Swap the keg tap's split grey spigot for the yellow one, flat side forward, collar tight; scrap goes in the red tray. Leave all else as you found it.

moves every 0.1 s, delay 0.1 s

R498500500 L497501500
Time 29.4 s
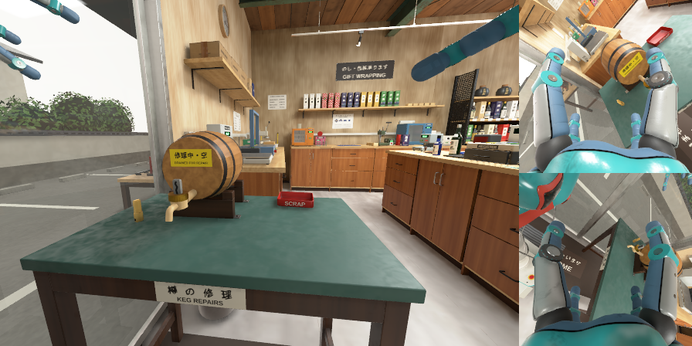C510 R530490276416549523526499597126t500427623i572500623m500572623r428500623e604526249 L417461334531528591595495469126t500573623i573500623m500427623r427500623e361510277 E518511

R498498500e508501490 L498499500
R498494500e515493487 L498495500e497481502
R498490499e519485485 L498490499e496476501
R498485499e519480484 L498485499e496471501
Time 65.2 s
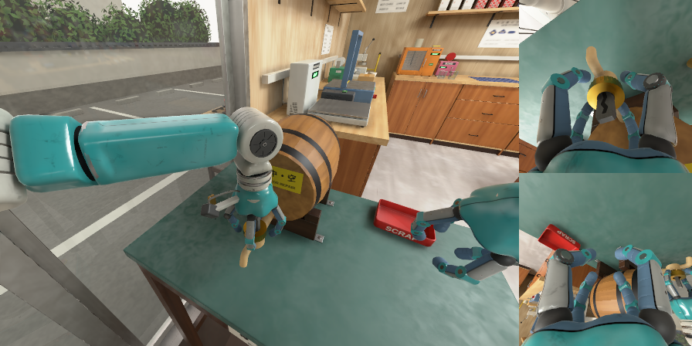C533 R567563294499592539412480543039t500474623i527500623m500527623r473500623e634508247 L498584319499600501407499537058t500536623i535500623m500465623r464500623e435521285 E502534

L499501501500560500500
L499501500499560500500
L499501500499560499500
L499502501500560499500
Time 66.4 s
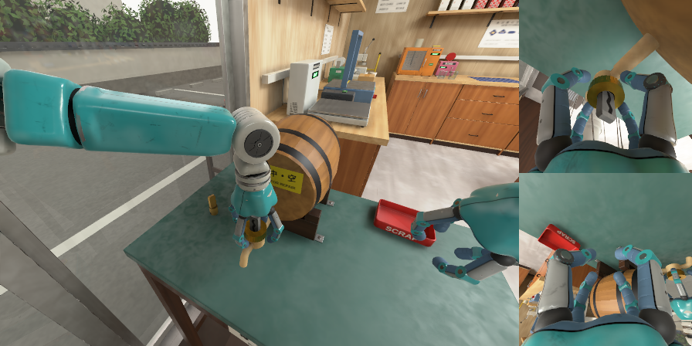C533 R567563294499592539412480543039t500474623i527500623m500527623r473500623e634508247 L498584319501600500553499585058t500536623i535500623m500465623r464500623e434513291 E502534

L499502502500499500500t500498500i496500500m500504500r504500500
Lt500489497i483500495m500516495r517500495
Lt500496500i495500500m500504500r505500500
Lt500499501i501500501m500499501r501500501
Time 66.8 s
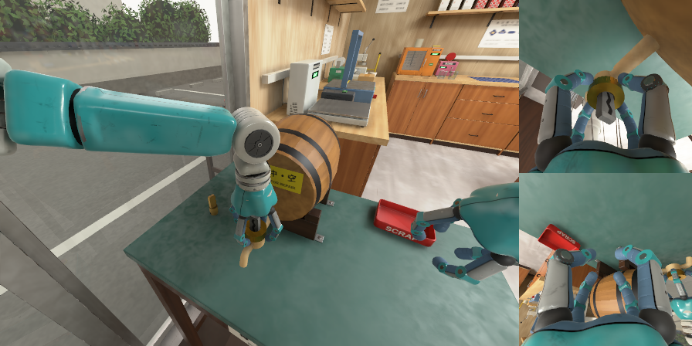C533 R567563294499592539412480543039t500474623i527500623m500527623r473500623e634508247 L498584319501600501553499585046t500530622i529500622m500471622r471500622e434513291 E502534

L500501501500498500500t500492498i487500496m500513496r513500496
L499502501500488500500t500482492i472500487m500528487r528500487
L499502501500475500500t500475487i463500478m500537478r536500478
L499501501499460500500m500535480r535500480
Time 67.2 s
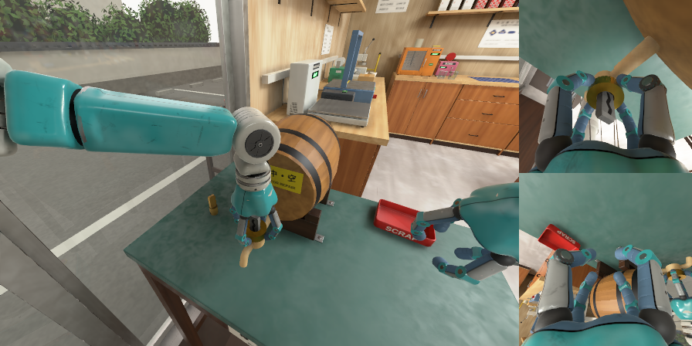C533 R567563294499592539412480543039t500474623i527500623m500527623r473500623e634508247 L498584319501600501542499591043t500528622i528500622m500472622r472500622e434514290 E502534

L500501501499447500500i465500480r534500480
L500501501500441500500
L499500501500440500500
L499500501500440500500
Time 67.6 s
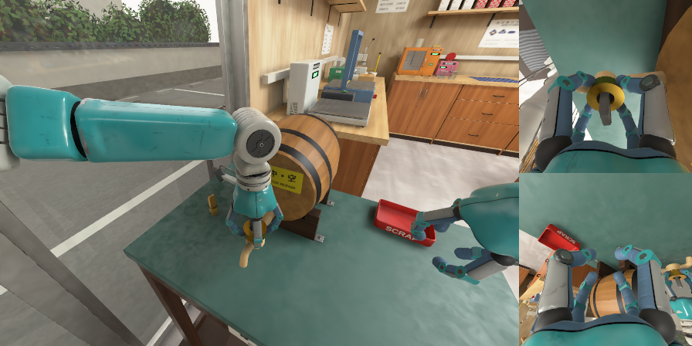C533 R567563294499592539412480543039t500474623i527500623m500527623r473500623e634508247 L498584319500600501456499590042t500528622i527500622m500472622r473500622e434518287 E502534

L500501501499441501500
L500500501499441500500e503508495
L499500501500440500500
R499501501 L499500501500440500500
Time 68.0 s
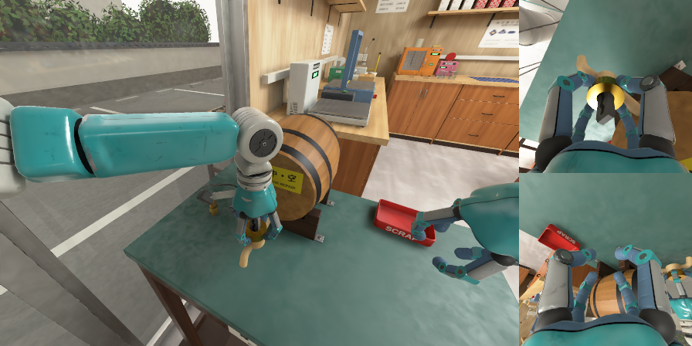C533 R567563294499592539412480543039t500474623i527500623m500527623r473500623e634508247 L498584319500600500406500534042t500528622i527500622m500472622r473500622e435522285 E502534

L500500501500440500500
L500500501500440500500
L499500501499441500500
L500500501499441500500
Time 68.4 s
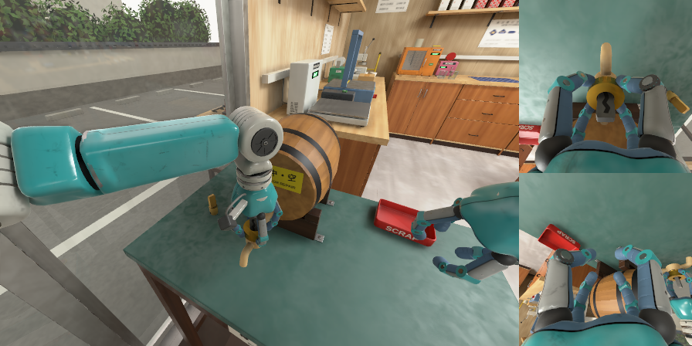C533 R567563294499592539412480543039t500474623i527500623m500527623r473500623e634508247 L498584319500600500420500440042t500528622i527500622m500472622r473500622e438528280 E502534

L500500501500440500500
L500500501500440500500
L500500501500440500500
L500500501500441500500
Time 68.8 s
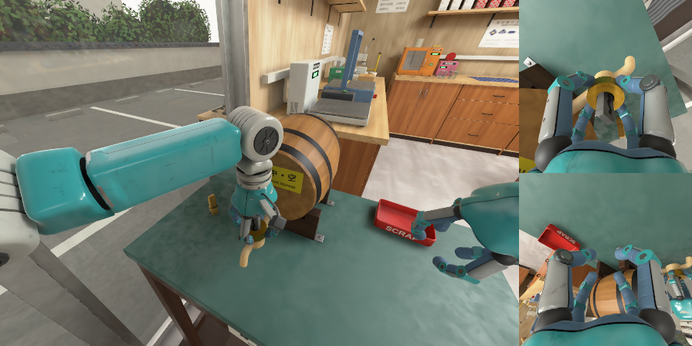C533 R567563294499592539412480543039t500474623i527500623m500527623r473500623e634508247 L498584319500600500485500401042t500528622i527500622m500472622r473500622e442533274 E502534

L500500501500441500500
L500500501499441500500e511506489
L500500501500442500500
L500500502500453500500
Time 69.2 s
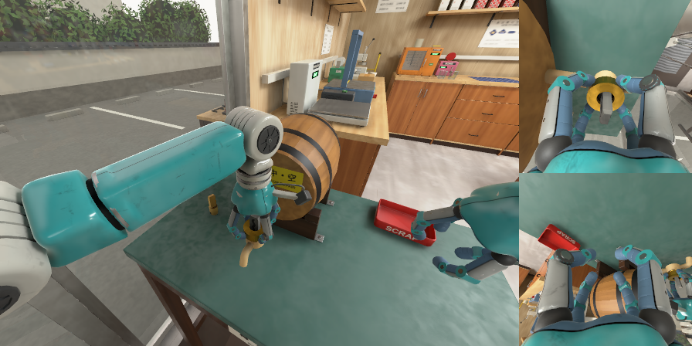C533 R567563294499592539412480543039t500474623i527500623m500527623r473500623e634508247 L498584319500600499566499425042t500528622i527500622m500472622r473500622e446536269 E502534

L499501501500466500500
L499501501500481500500
L499500501
L499499501
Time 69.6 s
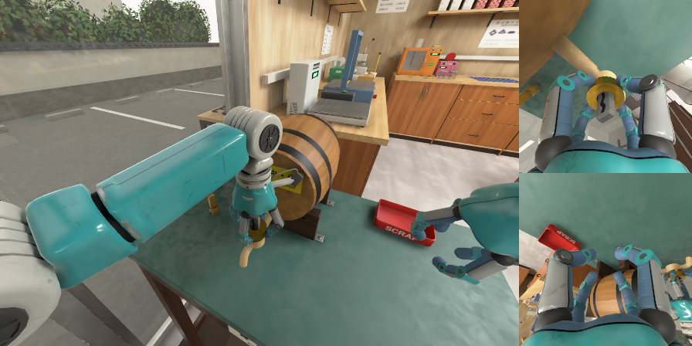C533 R567563294499592539412480543039t500474623i527500623m500527623r473500623e634508247 L498584319500600500591500460042t500528622i527500622m500472622r473500622e449537267 E502534

L499497501
L499496501
L499496501
L499498501
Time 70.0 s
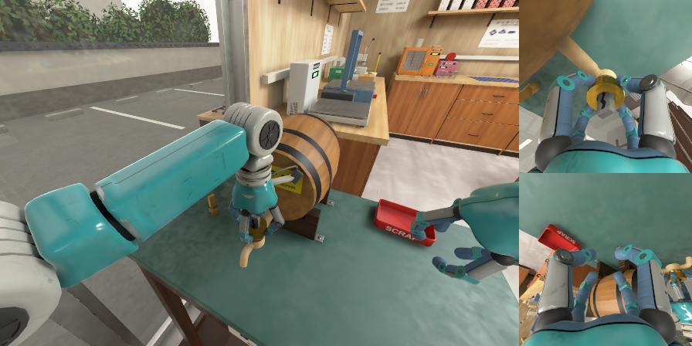C533 R567563294499592539412480543039t500474623i527500623m500527623r473500623e634508247 L498582319500600500591500459042t500528622i527500622m500472622r473500622e449537267 E502534

L499499502i465499479m501534480r534499480
Li465499479m501534480r534499480
Li465499479m501534480r534499480
Lt500477489i465499480r534499481
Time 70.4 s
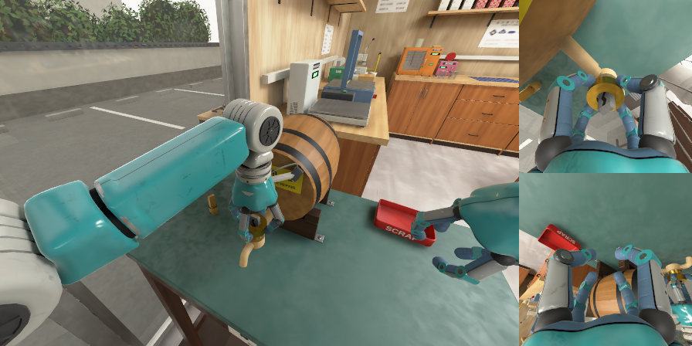C533 R567563294499592539412480543039t500474623i527500623m500527623r473500623e634508247 L498581319500600500591500459042t500528622i527500622m500472622r473500622e449537267 E502534

L499496500i465499479m501534480r534499480
L499491500i465499479m501534480r534499480
L499485501i465499479m501534480r534499480
L499480502i465499479m501534480r534499480
